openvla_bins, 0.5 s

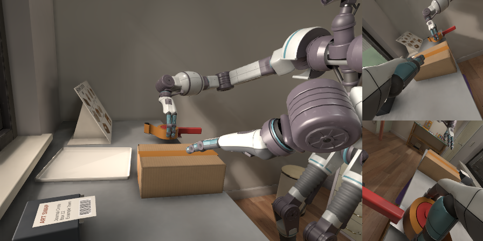R -60 48 1127, -7 97 25, 20 26 -95, 103, tips 20 -2 153, 30 123 156, 6 118 155. L 108 147 491, -18 91 37, 59 40 -70, 35, tips 72 -128 92, 38 -177 120, 6 -190 126. Base. Camera 1177, 7 -97 -25

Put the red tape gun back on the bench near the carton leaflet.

108 123 141 123 193 146 187 128 128 128 128 128 128 128 128 128 128 128 128 128 128 128 75 128 128 128 128 128 128 128 128 128 128 128 128
